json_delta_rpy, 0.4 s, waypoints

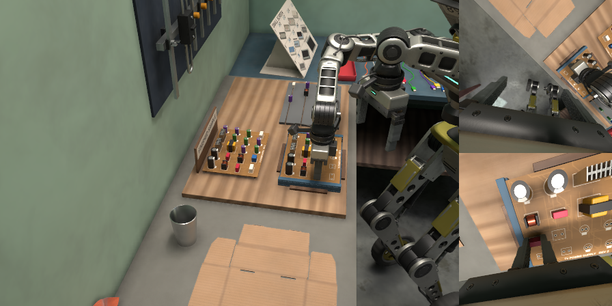R 510 -4 56, 0 1 -100, -52 -85 -1, 21. L 490 191 325, 0 0 -100, 0 -100 0, 110. Base. Camera 1054 882 905, -23 -76 -60, -95 32 -3

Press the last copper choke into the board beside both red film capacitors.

{"right": {"position": {"x": -0.8, "y": -0.4, "z": -1.0}, "rotation": {"roll": -0.3, "pitch": 0.3, "yaw": 0.0}, "grip": 0.33}, "left": {"position": {"x": 0.5, "y": -1.0, "z": 0.7}}, "base": {"forward": -0.1, "left": 0.0, "turn_left": 0.0}}
